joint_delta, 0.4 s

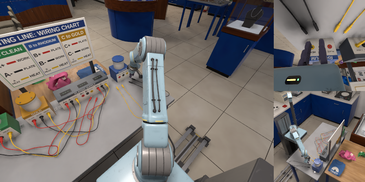R joints 42 51 14 82 -10 43 -61, 606 -326 90, 25 7 -97, -24 97 0, 22. Torso joints 545. Base. Camera 1 132 713, 52 -45 -73, -65 -76 0

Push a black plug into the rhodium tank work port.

R503530500508509451506500 B500500500
